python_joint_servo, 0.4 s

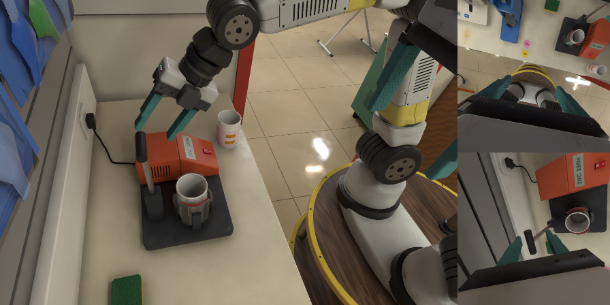R joints 7 8 6 96 -12 44 93, 661 -222 325, 54 -1 -84, -84 1 -54, 60. L joints -26 -2 11 76 -7 112 35, 355 31 511, 0 0 -100, 0 -100 0, 110. Camera 654 228 739, -22 -64 -73, -97 24 9
right.servo_j([0.123, 0.135, 0.108, 1.677, -0.208, 0.762, 1.619])
right.gripper.move(0.060)
left.servo_j([-0.452, -0.043, 0.196, 1.321, -0.129, 1.957, 0.604])
left.gripper.move(0.110)

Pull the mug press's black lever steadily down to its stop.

right.servo_j([0.123, 0.150, 0.105, 1.662, -0.212, 0.724, 1.618])
left.servo_j([-0.452, -0.044, 0.196, 1.321, -0.129, 1.958, 0.605])
